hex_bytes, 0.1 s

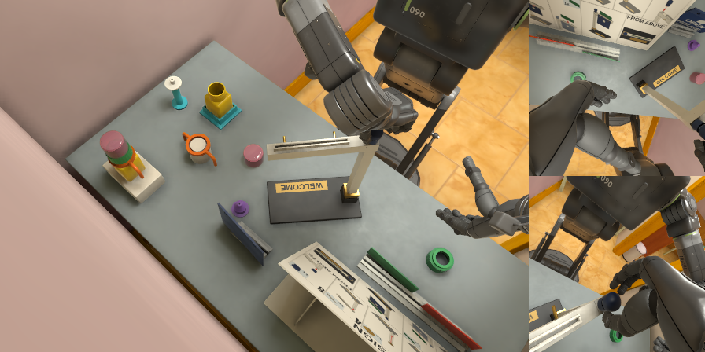R 212 654 405, 8 100 -3, 75 -4 66, 36, tips 15 21 124, 24 72 126, 6 71 126, -10 40 64, -22 39 58. L 341 661 283, -24 44 86, 10 -87 48, 96, tips 15 12 123, 21 -106 124, 4 -106 125, -13 -107 122, -28 -104 102. Base. Camera 1826, 0 90 43, 100 0 0

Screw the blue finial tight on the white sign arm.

7FF8058017FC8055D8A25800800800800800800800800800800800800800800800800800800800800800000800800800800800800800800800800800800800800800800800800
